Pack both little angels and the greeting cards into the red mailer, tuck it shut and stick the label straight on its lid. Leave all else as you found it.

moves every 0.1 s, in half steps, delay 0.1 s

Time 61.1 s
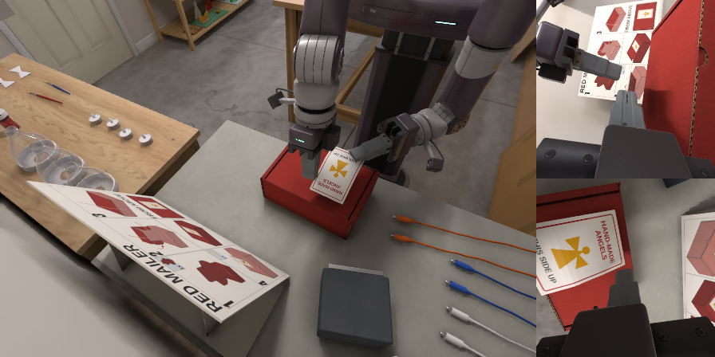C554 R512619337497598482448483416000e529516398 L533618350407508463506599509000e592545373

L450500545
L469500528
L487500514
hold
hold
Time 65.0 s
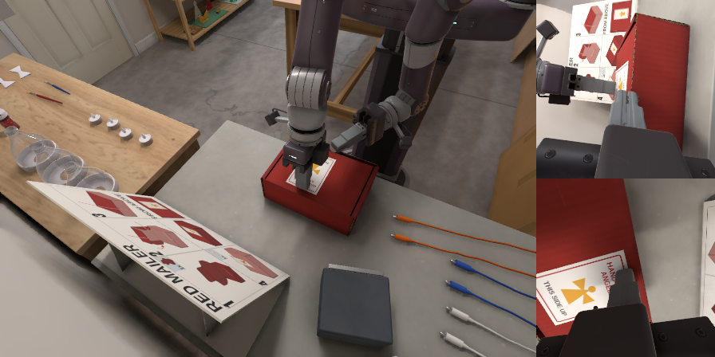C554 R509633341496598482447483417000e526526396 L530632369415515450514599507000e576555396

R495502498 L495502498500500500505
L498502501
R493502499500500500500
hold
L503504503
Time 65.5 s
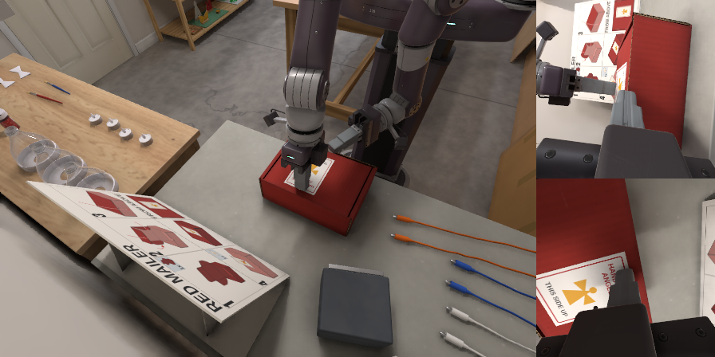C554 R509634340497598482447483417000e526526396 L528632368415513449512599504000e575557397

hold
R503502507
R508502514
R515504526
R522506536
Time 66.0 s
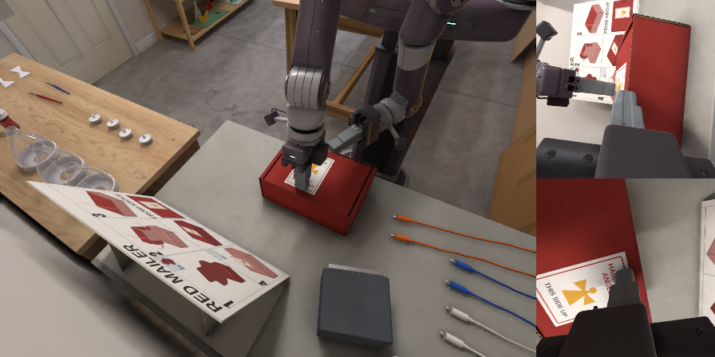C554 R509633341496598481447482417000e526525396 L528632368415513449512599505000e575557397

R525506544
R526508546
R526510546
R527510547
R528512551 L499502498
